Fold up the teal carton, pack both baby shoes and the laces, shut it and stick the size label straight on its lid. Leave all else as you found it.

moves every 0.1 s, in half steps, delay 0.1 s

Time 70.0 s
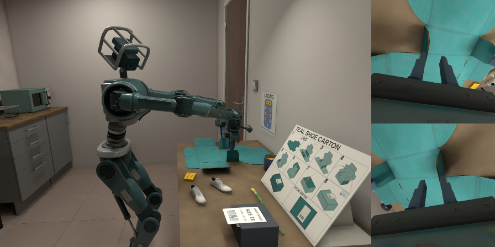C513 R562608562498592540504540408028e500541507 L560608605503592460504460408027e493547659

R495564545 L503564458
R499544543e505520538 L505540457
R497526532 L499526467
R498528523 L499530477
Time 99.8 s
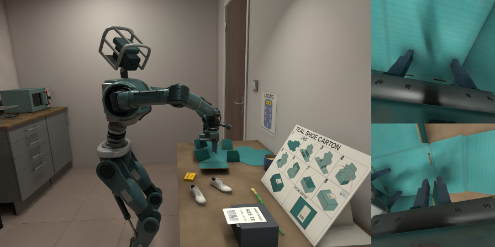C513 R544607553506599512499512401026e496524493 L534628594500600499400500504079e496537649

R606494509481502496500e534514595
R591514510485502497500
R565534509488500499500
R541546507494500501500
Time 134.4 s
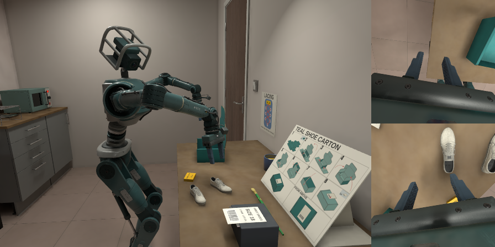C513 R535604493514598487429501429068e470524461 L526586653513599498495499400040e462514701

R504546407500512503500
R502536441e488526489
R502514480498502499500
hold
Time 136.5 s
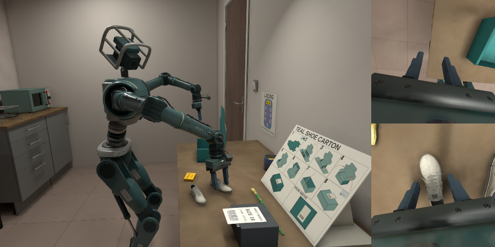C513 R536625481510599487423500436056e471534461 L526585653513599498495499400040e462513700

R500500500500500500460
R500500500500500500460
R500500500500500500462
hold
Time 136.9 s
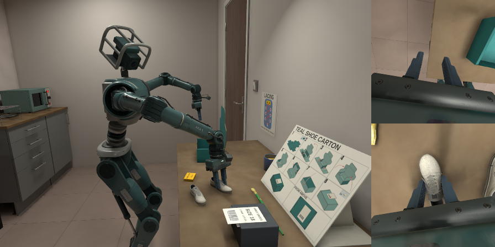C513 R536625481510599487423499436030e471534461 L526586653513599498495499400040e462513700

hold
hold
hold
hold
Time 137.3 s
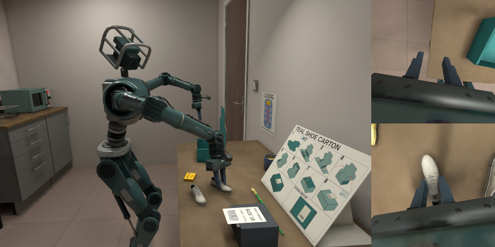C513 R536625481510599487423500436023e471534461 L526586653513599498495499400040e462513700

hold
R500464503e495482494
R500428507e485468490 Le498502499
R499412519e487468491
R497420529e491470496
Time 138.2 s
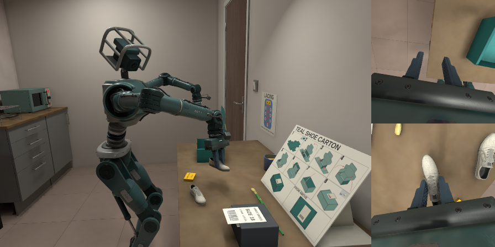C513 R536602494510599487425499434023e471524462 L526585653513599499495499400040e462513700

R495486616502472501500
R493492625502468501500e552486548
R494496630501466498500e558486560
R495496629501468498500e556492563
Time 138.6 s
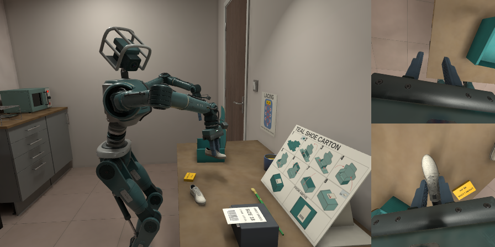C513 R535599518512599490440499420023e482522472 L526585653513599499495499400040e462513700

R497498627502470501500e556496573
R498500628502470501500e554500579
R504500630501472498500e551500587
R504502630501474498500e547504594
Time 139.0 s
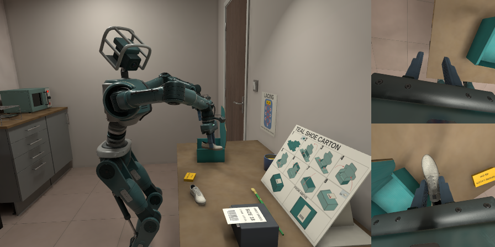C513 R534599545515599493459499409023e494521489 L526585653513599499495499400040e462513700

R505502628502474501500e540506599
R505502628502474501500e534510602
R505502628501474498500e527516604
R505504628501476498500e519518606
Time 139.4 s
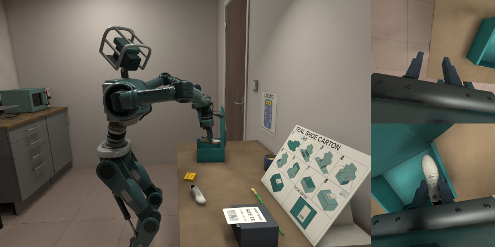C513 R536599572515599496477500403023e501523511 L526585653513599499495499400040e462513700

R505504628501476498500e509516609
R505502618501476498500e503520604
R503502576501484498500e499514568
R502500526
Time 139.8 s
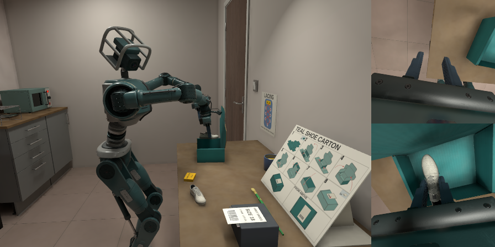C513 R537600598516599499494500400023e502527531 L526585653513599498495499400040e462513700

R503500500
hold
hold
hold
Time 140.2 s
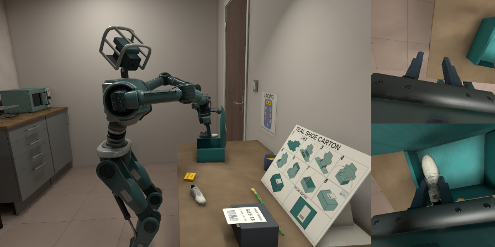C513 R537600599517599500495500400023e502527531 L526586653513599499495499400040e462513700

hold
R501500498
R501500498
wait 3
R500530500
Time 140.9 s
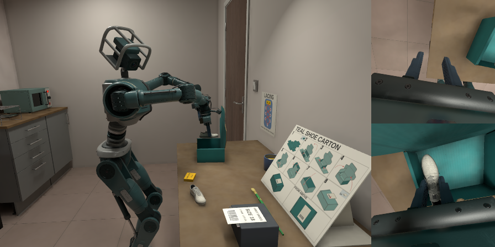C513 R537600598517599499495500400023e502527531 L526586653513599498495499400040e462513700

R500560497
R500574497
R501568498
R498562499e498530513
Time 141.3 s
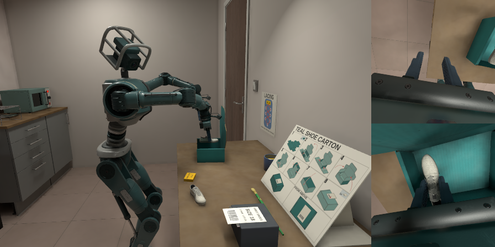C513 R537612598516599499495500400023e502535532 L526586653513599498495499400040e462513700

R497554500
R500546500
R500538500
R500520500
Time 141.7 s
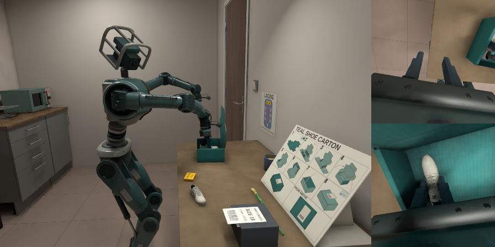C513 R537623598517599499495500400023e502540534 L526586653513599498495499400040e462513700

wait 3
R500500500
hold
hold
R499500502
hold
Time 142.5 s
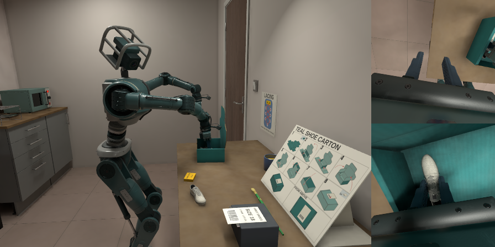C513 R537624598517599499495500400023e501541535 L526586653513599498495499400040e462513700

hold
hold
R500500500499500502514
hold
hold
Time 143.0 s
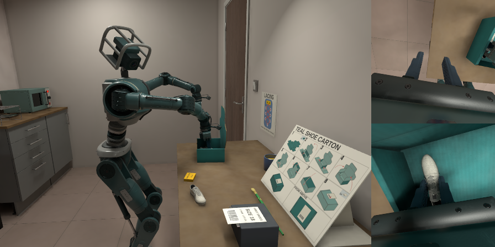C513 R537624598516599499495500400032e501541535 L526586653513599498495499400040e462513700

hold
hold
hold
R500482500
R501450498
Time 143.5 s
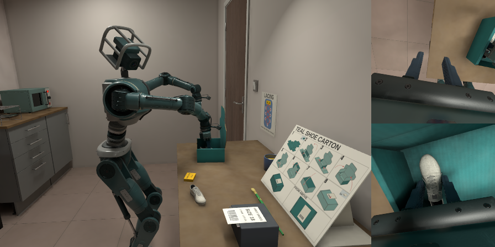C513 R537623598516599499495500400037e502541535 L526586653513599498495499400040e462513700

R500424493
R497414483e507444469
R492420465500506500531e504438456
R487432445500512500500
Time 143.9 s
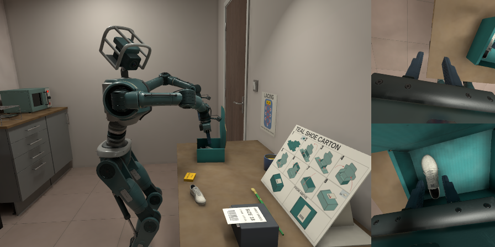C513 R536607595516599499494500400042e503530528 L526586653513599498495499400040e462513700

R483452420500520500500
R480472400500526500500
R477488383499532502500 L500500500
R476496378499534502500e476480398
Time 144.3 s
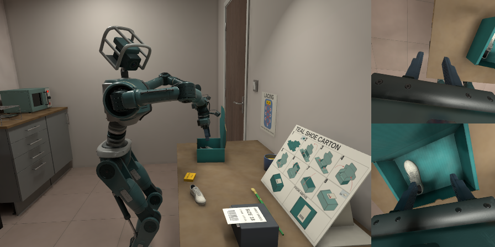C513 R532599575516599496476500403068e501523509 L526585653513599498495499400040e462513700

R474498377499534502500e467480397
R472498376499536502500e461486399
R474500374499536502500e454492402
R475502375499534502500
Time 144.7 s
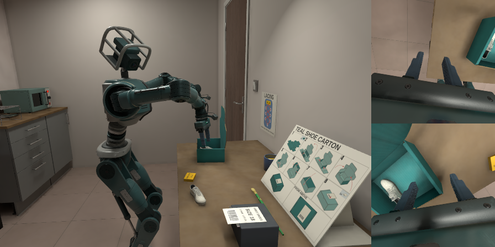C513 R526599549514599492452500412068e493520488 L526585653513599498495499400040e462513700

R475502375497532500500
R475504375497532500500
R478504375499532502500e425508416
R478506377500530500500e421508425
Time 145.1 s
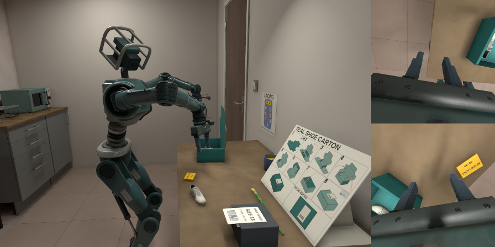C513 R521599523512599489433500426068e478521468 L526586653513599498495499400040e462513700

R478506377498528499500e416512431
R477506376497528500500e411518435
R477506376499530502500e411524445
R477508376499530502500e413520456
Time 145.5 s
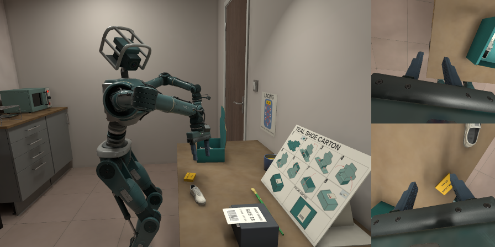C513 R516601497509599486419500441068e460525455 L526585653513599498495499400040e462513700

R478510377499528502500
R479514380498526499500
R479526387498522499500
R480544396497518500500
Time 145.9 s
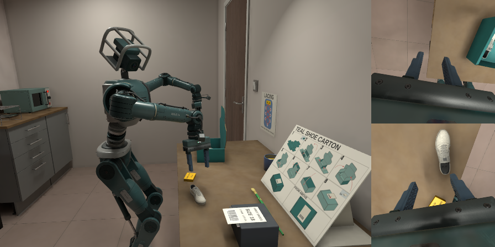C513 R511604473507599485410500457068e443531448 L526585653513599498495499400040e462514700

R486542422499512502500
R495524462
hold
hold
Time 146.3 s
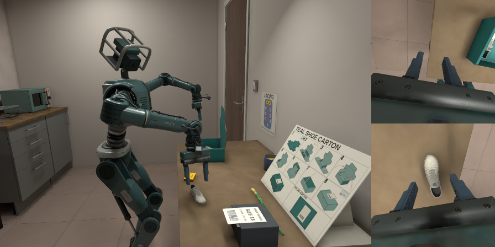C513 R509610463505599484407499462068e439533447 L526585653513599498495499400040e462514700

R500500500
R500514500
R500538503
R502556504498500499500
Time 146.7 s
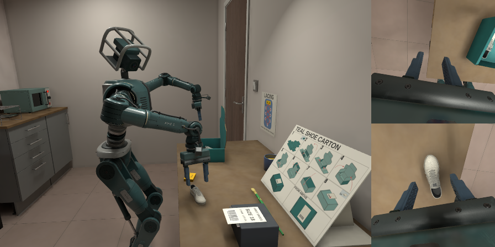C513 R509613463505599484408499462068e441533448 L526585653513599498495499400040e462514700

R500556503
R500546503501500498490
R500538503
R502526501
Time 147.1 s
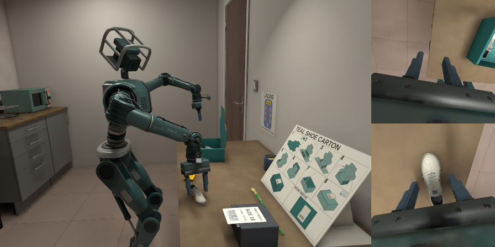C513 R510624463506599484407499462058e445533449 L526585653513599499495499400040e462514700

R500512500
hold
R500500500
R500500500498500499460
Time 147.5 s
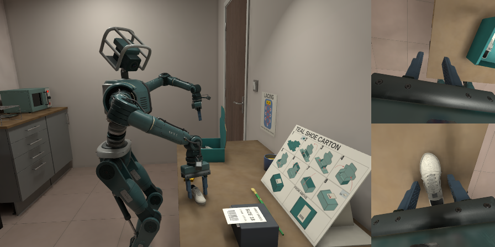C513 R509625463506599484407500462058e446533449 L526585653513599498495499400040e462514700

R500500500500502500460
R500500500500500500460
R500500500500500500460
R500500500500500500461
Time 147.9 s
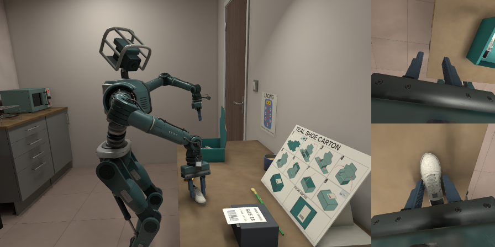C513 R510625463506598484407500462034e446533449 L526585653513599498495499400040e462514700

hold
hold
hold
hold
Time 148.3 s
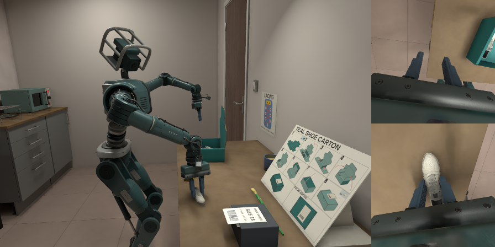C513 R510625463506598484407500463027e446533449 L526585653513599498495499400040e462514700

hold
hold
R500464503
R503430507
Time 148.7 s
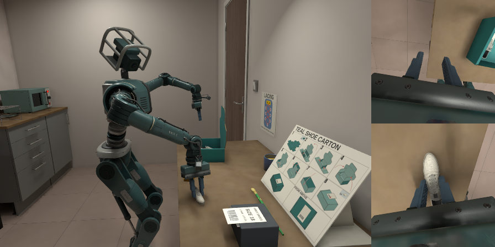C513 R510623463506598484407500463025e445533449 L526586653513599499495499400040e462514700

R503418519
R504428532
R507438549
R511446564500496500500
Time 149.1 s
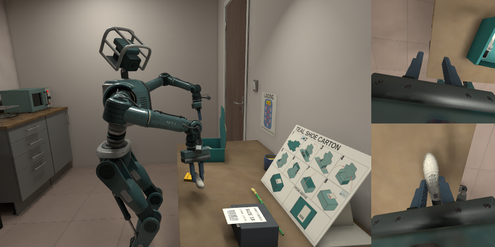C513 R511607470506598484407500463024e442532448 L526585653513599499495499400040e462514700

R514458581500490500500
R518470593499484502500
R520482607499478502500
R522490615502472501500
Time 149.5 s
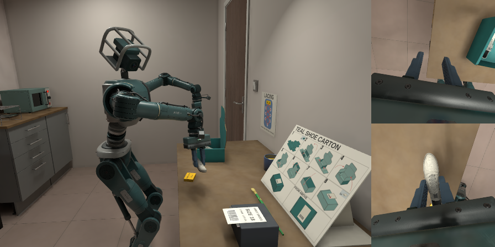C513 R514600489508598484412499453024e454529452 L526585653513599499495499400040e462514700

R523494621503468500500
R522496623501466498500
R522498625500466500500
R522498625502466501500
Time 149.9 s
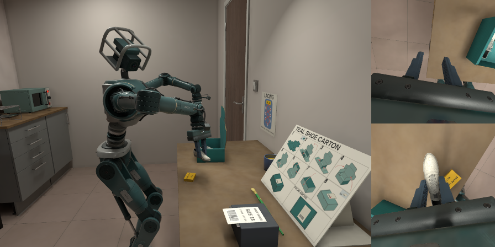C513 R519599514511598486426499433024e472526462 L526585653513599499495499400040e462514700

R523498624502464501500e582492575
R526500620501460498500e574490579
R529500616501456498500e566492583
R531504612502454501500
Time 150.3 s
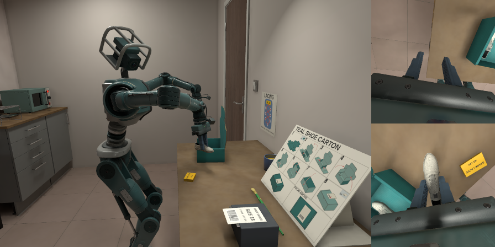C513 R525599539514598490448499415024e488524479 L526586653513599499495499400040e462513700

R535502610502452501500
R536504608501448498500
R536506608501446498500
R533506599501450498500e530506579
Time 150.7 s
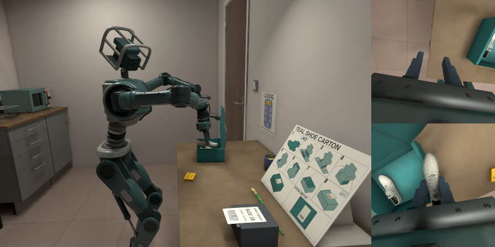C513 R532600562516599496482499402024e498527497 L526585653513599499495499400040e462513700

R521502564501468498500
R508500523
hold
hold
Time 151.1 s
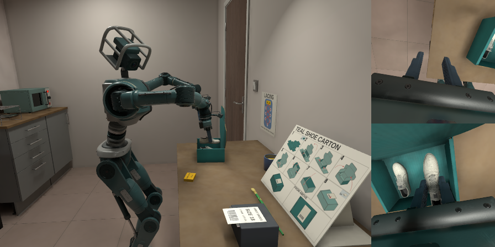C513 R535601570517598499496500400024e500527503 L526585653513599499495499400040e462513700

hold
hold
R501528498
R502558497
R501574498500500503500
